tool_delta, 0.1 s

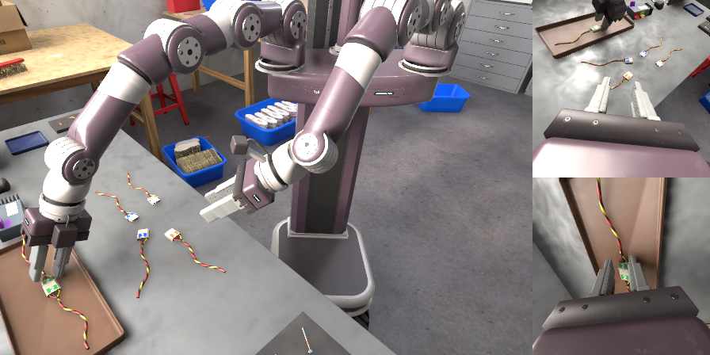R -403 514 408, -35 88 -33, 62 48 62, 27. L -101 427 491, -82 57 2, 3 1 100, 38. Camera 542, 0 59 81, 100 -1 0

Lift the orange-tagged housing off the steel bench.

R500500500500500500500 L500500500
